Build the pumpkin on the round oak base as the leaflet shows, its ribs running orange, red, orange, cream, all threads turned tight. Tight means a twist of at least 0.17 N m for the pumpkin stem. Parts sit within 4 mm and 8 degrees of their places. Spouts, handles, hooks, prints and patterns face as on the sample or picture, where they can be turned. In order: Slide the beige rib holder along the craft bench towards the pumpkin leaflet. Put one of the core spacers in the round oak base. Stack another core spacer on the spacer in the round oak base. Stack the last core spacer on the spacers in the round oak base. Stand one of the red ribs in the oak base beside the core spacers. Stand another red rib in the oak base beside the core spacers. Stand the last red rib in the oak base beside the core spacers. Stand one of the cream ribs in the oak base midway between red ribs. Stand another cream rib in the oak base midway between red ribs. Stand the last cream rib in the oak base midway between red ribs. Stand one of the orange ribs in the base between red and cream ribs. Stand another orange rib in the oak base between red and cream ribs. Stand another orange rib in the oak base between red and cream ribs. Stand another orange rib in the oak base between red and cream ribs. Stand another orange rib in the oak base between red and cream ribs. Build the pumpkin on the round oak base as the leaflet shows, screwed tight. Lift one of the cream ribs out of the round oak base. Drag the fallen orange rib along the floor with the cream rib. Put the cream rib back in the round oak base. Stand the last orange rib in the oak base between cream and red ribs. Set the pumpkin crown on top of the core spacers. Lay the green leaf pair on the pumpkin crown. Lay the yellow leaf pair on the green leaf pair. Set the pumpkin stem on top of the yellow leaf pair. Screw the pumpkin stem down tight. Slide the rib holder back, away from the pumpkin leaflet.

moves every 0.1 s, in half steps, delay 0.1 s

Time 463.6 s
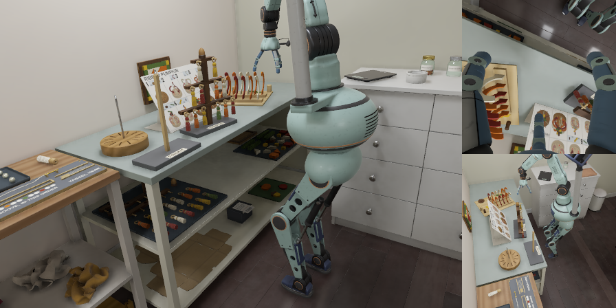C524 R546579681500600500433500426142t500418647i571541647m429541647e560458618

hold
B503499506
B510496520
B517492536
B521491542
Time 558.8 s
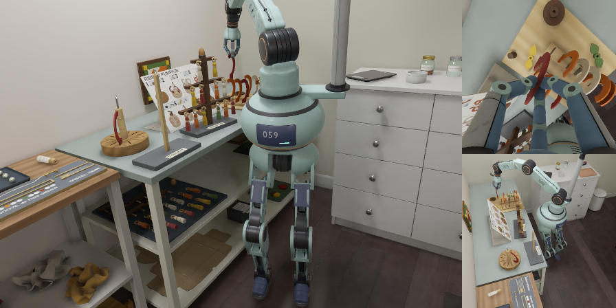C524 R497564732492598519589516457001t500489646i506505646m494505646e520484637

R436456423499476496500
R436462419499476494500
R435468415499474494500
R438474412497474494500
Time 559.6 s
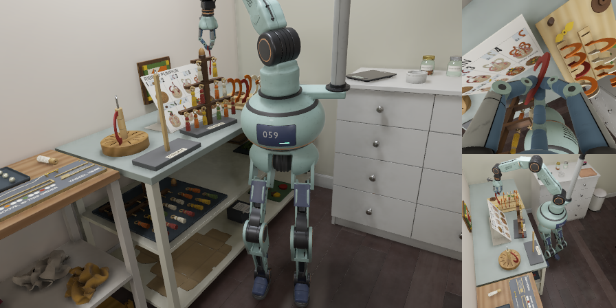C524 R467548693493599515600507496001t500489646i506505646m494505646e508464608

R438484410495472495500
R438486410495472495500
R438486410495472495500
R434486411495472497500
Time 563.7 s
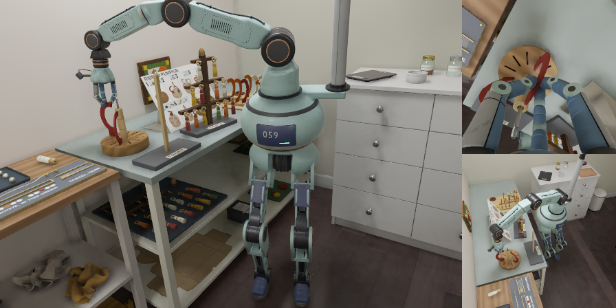C524 R366587591491600500545505589001t500489646i506505646m494505646e455505575

R500510500
R500510500
R500512500
R500512500
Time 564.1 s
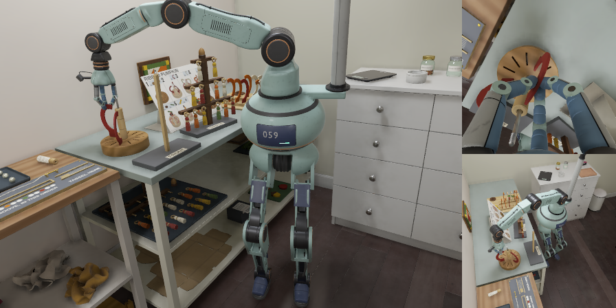C524 R366589591491600500545505589001t500489646i506505646m494505646e454506575

R500510500
R500510500
R500512500
R500510500
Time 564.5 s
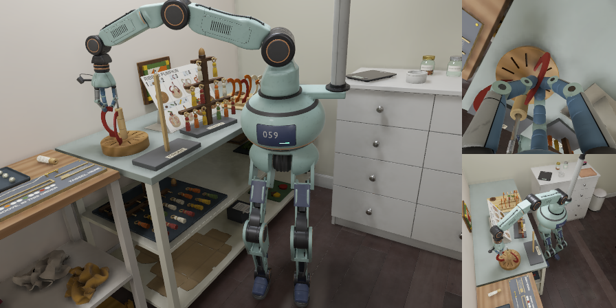C524 R366591591491600500545505589001t500489646i506505646m494505646e454507575

R500506500
hold
hold
hold
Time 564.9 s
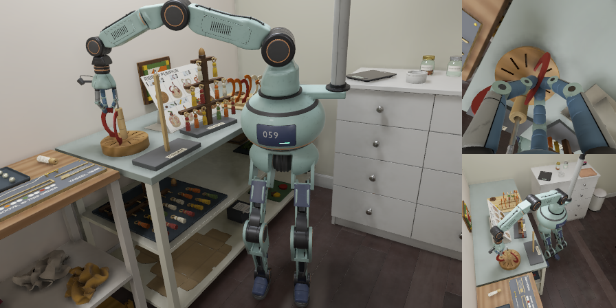C524 R366592591490600500545505589001t500489646i506505646m494505646e454507575

hold
hold
hold
hold
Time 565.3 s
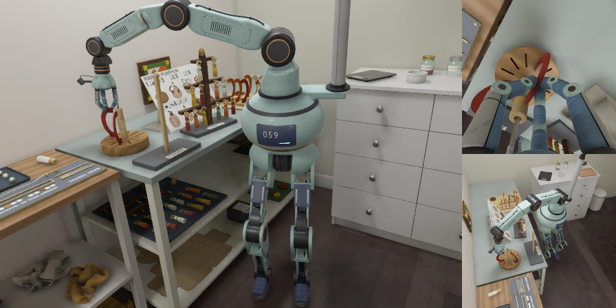C524 R366592591490600500545505589001t500489646i506505646m494505646e454507575

Rt500509495i490493493m510493493
Rt500500501i499500500m501500500
Rt500498500i502501500m498501500
Rt500496500i503502500m497502500
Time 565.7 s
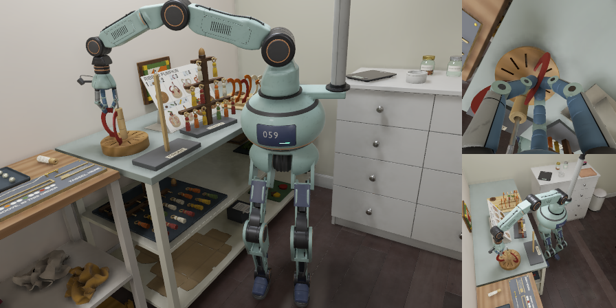C524 R366592591490600500545505589002t500488647i506505646m494505646e454507575

Rt500496499i504502499m496502499
Ri503501500m497501500
Rt500500499i504501500m497501500
Rt500501500m497501501
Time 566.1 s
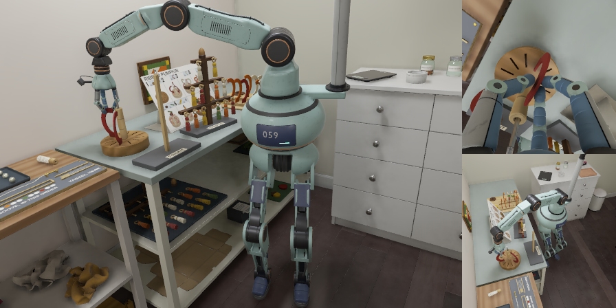C524 R366593591491600500545505589011t500484647i510507646m490507646e454508575

hold
Ri502500501m498500501
R502490500
R502476500
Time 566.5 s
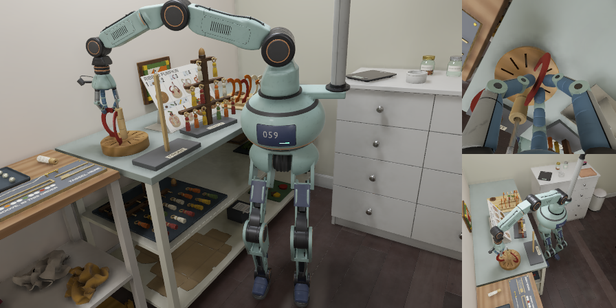C524 R366592591491600500545505589014t500485647i513508646m487508647e454507575

R504460501t500492500i507504500m493504500
R511448504500498500500
R527440515500496500500
R548436529500492500500
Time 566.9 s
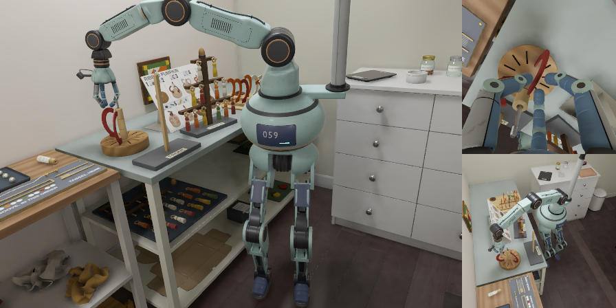C524 R367585592490600500545505589025t500479647i518510647m483510647e456503575

R568438544500486498500
R577446552502484498500
R579456560502482498500
R580464566502478498500
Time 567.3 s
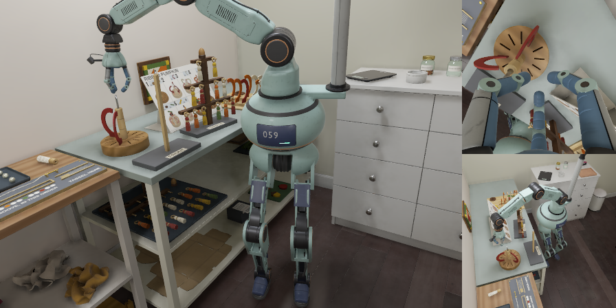C524 R380572600490600499537504593030t500477647i520511647m480512647e466486577

R580472568502478498500
R581478570501478496500
R579480572501476496500
R579484572500476498500
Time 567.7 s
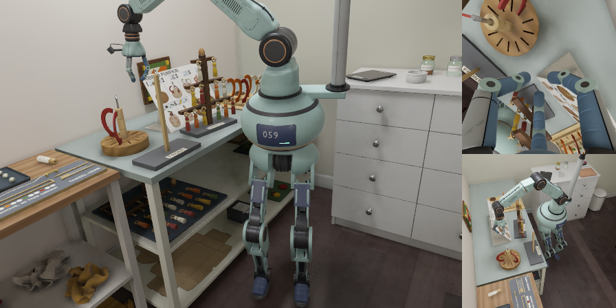C524 R400565617492600499519503598030t500477647i520511647m480512647e479472583

R579486574500476498500
R579488572502476498500
R579488572502474498500
R579490572502474498500
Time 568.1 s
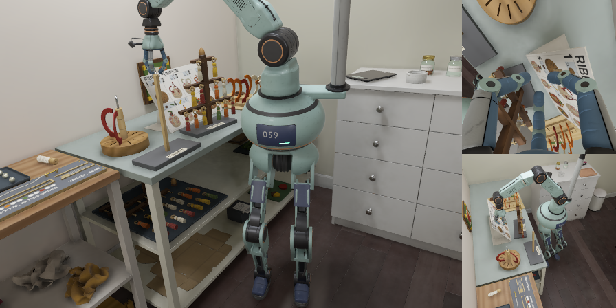C524 R418562632493600498500502600030t500477647i520511647m480512647e488467589

R579494574502474498500
R579496572502474498500
R581496574502474498500
R581496572502474498500
